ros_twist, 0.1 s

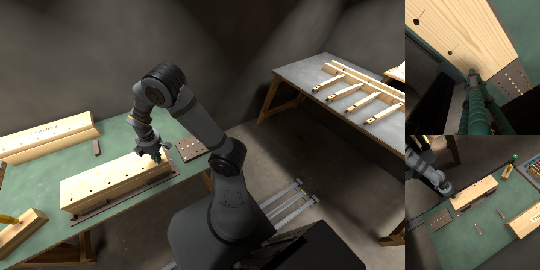R 470 138 152, 0 0 -100, 100 0 0, 7. Base. Camera 6 132 866, 55 -30 -78, -48 -88 0

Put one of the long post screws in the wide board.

twist: {linear: {x: 0.000, y: 0.000, z: 0.010}, angular: {x: 0.00, y: 0.00, z: 0.00}}
gripper: {position: 0.020}
cmd_vel: {linear: {x: 0.000, y: 0.000}, angular: {z: 0.00}}
